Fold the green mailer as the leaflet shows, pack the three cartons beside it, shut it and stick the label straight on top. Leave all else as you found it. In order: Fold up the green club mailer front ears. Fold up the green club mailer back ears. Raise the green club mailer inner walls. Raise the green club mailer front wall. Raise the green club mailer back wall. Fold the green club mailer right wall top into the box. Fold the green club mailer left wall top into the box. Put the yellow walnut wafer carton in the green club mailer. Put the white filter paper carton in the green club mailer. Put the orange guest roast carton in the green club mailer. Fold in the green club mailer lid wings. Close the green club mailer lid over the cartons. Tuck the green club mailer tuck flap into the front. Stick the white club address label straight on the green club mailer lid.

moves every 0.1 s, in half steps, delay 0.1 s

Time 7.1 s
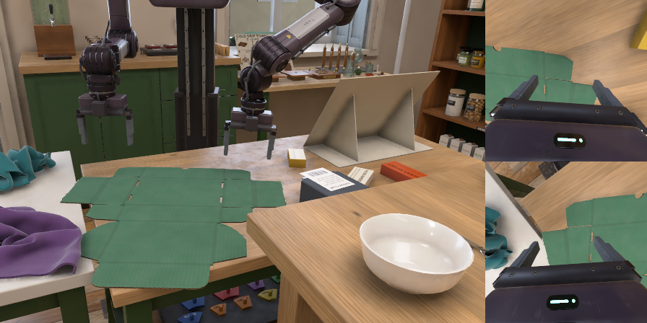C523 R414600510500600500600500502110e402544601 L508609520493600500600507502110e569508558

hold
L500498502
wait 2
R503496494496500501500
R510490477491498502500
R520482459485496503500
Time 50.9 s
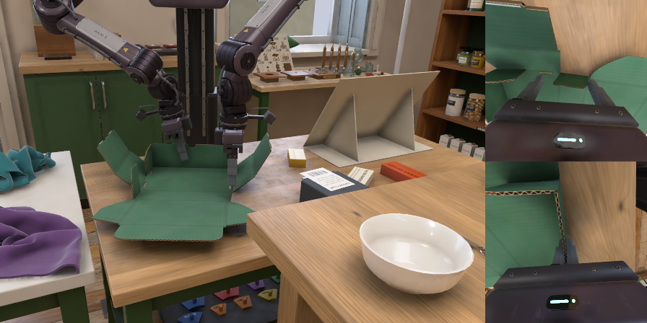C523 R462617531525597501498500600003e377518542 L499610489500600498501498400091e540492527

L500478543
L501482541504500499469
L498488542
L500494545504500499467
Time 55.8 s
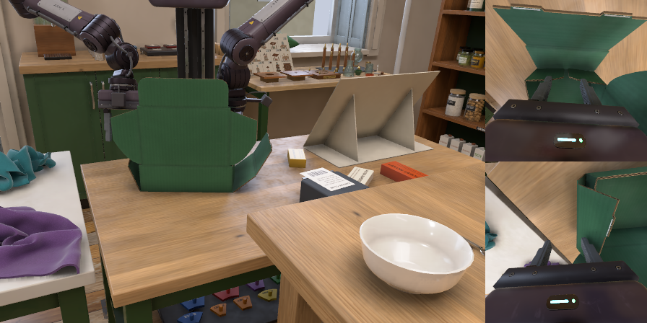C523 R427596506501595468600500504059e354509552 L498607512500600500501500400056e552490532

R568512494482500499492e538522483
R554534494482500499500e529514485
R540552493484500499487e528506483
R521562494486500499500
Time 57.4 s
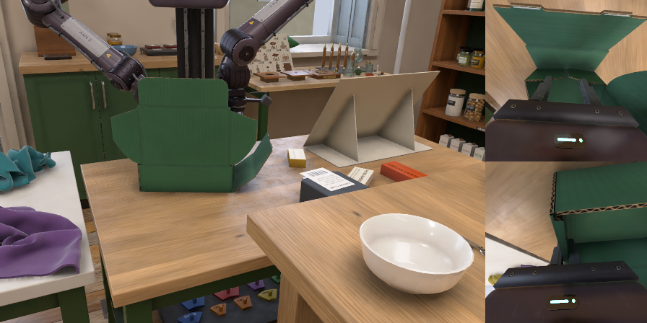C523 R439616504502587450600500504009e367515545 L498607512500600500501500400056e552490532

hold
R502498500
hold
R502502500500500500506
R502516500
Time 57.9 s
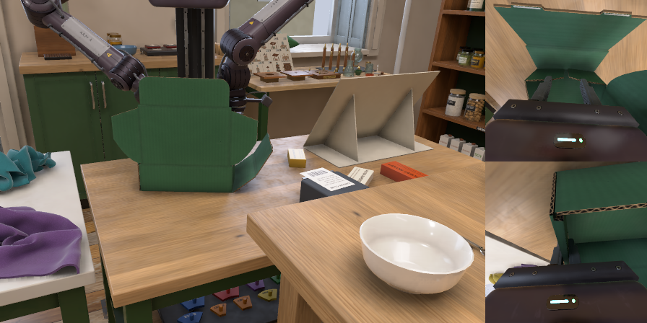C523 R439616504501587450600501504009e368515545 L498607512500600500501500400056e552490532

R502532500
R502544502
R502552502500500500510 L504514501
R502542502502500498500 L504492501
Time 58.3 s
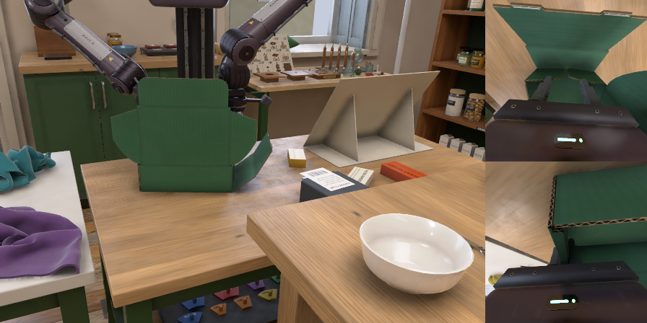C523 R439621504501587450600501504016e369516545 L498607512500600500501500400056e551490532

R500500500500500500500 L500502498500500500500
R500498498
L500500500
hold
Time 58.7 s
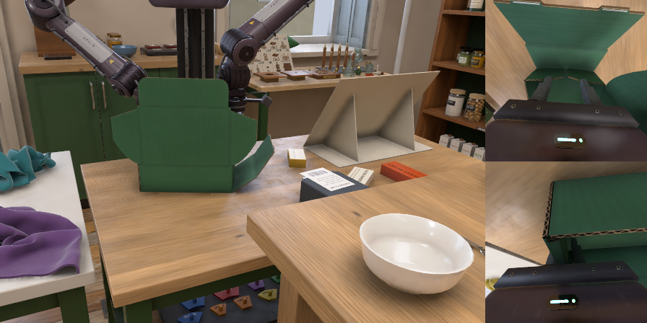C523 R440621504502588452600500505020e370517545 L498607512500600500501500400058e552490532

hold
R496504499496502501497 L501500504500500500503
R496506499494502501500
R496514499
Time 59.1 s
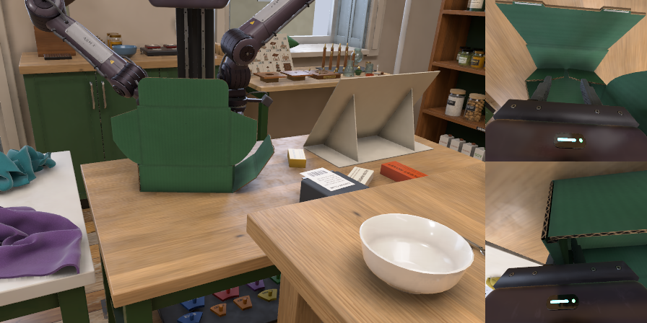C523 R440621504501587450600501504020e370517545 L498606512500600499501499400058e552489532

R496522501
R494526501
R494530501496500499503 L498498498
L498484498
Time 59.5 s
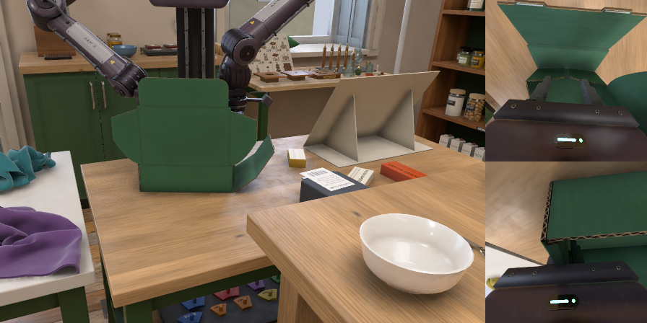C523 R440621504502587451600500504017e370517545 L498606512500600499501499400061e552489532

L502466500500496500500
L519448510497472504500
L536438517493446507500
R494522499 L549438509490426510500e579472557
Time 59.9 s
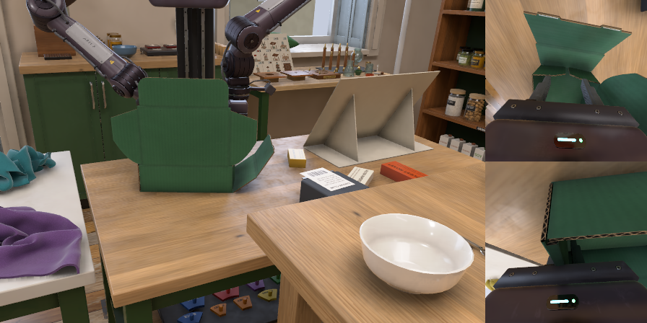C523 R440621504502588452600500504017e370517546 L500598514498600497516498401061e557486534

R494516499 L558444494490414512500e578472565
L567460488490410512500e570482572
L577478492490410510500e562488574
L580494494490410512500
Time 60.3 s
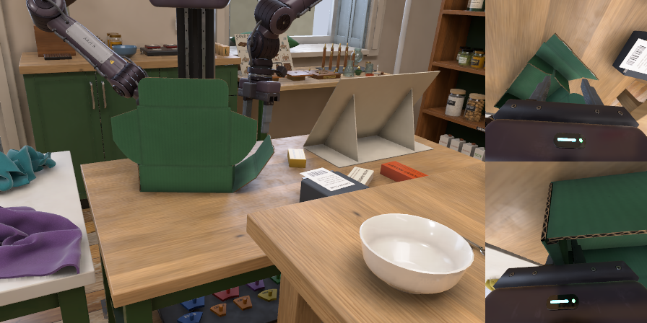C523 R440621504502587452600500504020e370517546 L515587513495599486574494433061e574481549

L580508494488412512500
L578520496490418510500
L572532497492430509500
L549552497495458505500
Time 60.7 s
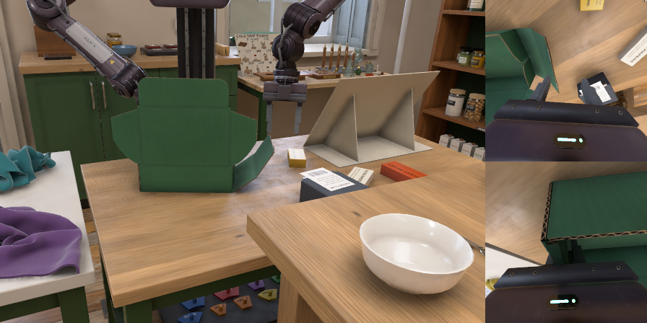C523 R440621504502587451600500504020e370517545 L533590512499597476600499492061e584481565

L527564499e492516488
L510544500e490514486
L500514500498500498500e497504493
Le500500498
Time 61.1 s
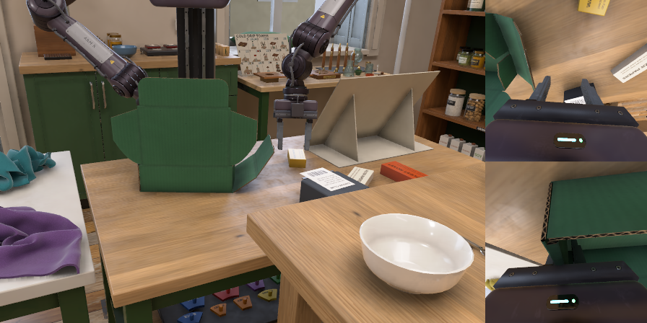C523 R440621504502587451600500504020e370517545 L539600511501597475600500504061e583484566

hold
L490498500
L440496495500502500500
L390492492
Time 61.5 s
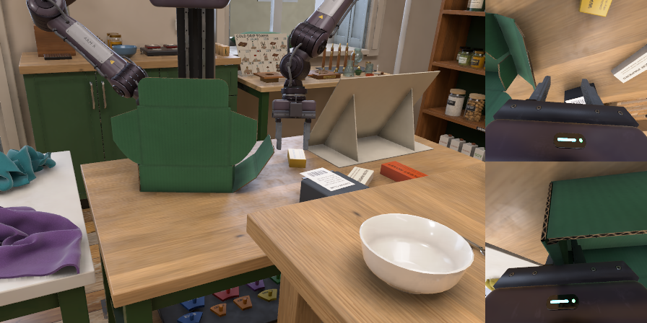C523 R440621504502587451600500504020e370517545 L537600511501597474600500504061e583484565

L385484493496500499500
L406478493492500501500e464516453
L414480492490500500500e466514455
L420486491488500500500e461520458
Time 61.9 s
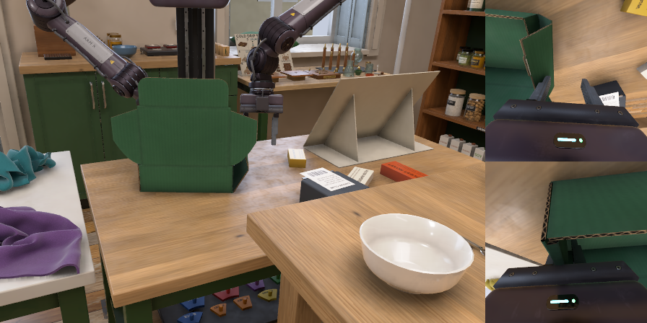C523 R440621504502587451600500504020e370517545 L514596510501595470600500504061e576489554

L425498490484500499500e460528464
L435512490482500499491e459530470
L449532491482500499500e462532477
L461550491484500501486e463532481
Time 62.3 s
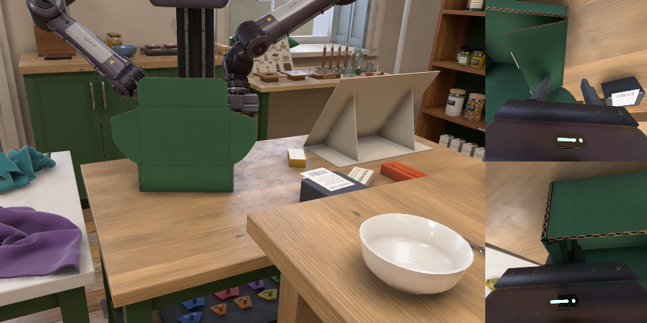C523 R440621504502587451600500504020e370517545 L499597507502591459600500504060e567494546

L477564494486502501500e466528484
L493568495490502500487e468526488
L501566496e469526492
L502556498498500500490e472524495
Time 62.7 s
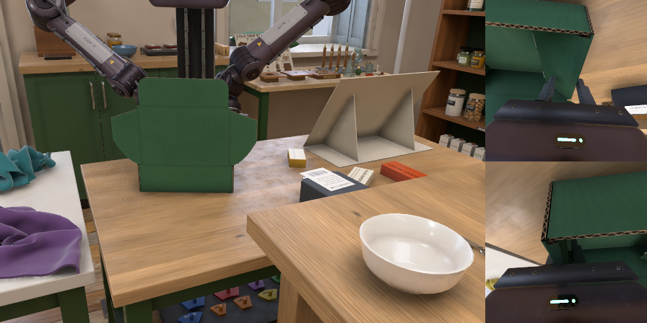C523 R440621504502587451600500504020e370517545 L494611506501587450600500503042e559501542

L508538501
L508516503502502500467
L514504503
L514500503
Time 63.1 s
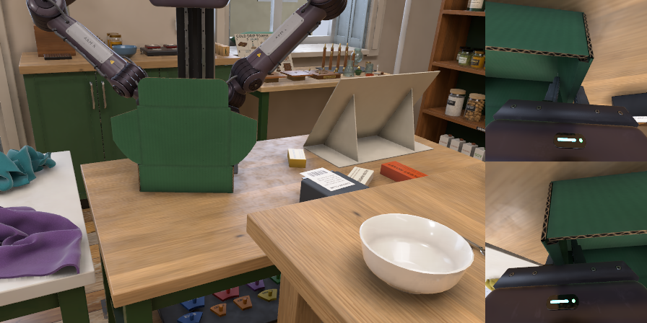C523 R440621504502587451600500504020e370517545 L496617506501586450600501504024e556504542

L512498502
L508496501
L504496501
L498496502
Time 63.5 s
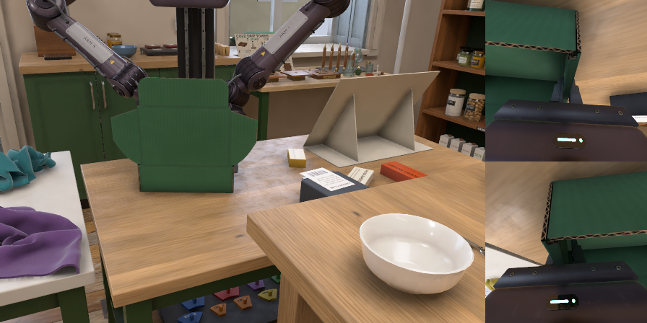C523 R440621504502587451600500504020e370517545 L498616506501587450600501504009e558502542

hold
hold
hold
L498516502500500502506
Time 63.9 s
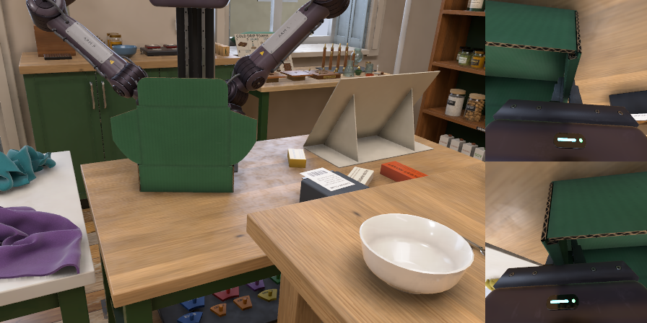C523 R440621504502587451600500504020e370517545 L498616506502587450600500504009e558503542

L498532502
L498544502e477518494
R494516499 L498554502502502500511
R494510499 L498544502
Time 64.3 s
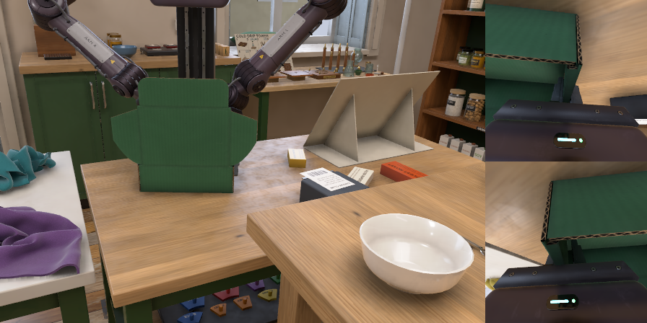C523 R440621504502587451600500504020e371517545 L498620507501587450600500503016e556504542

R494502501494502501520 L503522494
R495490507 L503522494496498499500
R497472518e484486497 L503520492
R499442530e469476500 L503508492
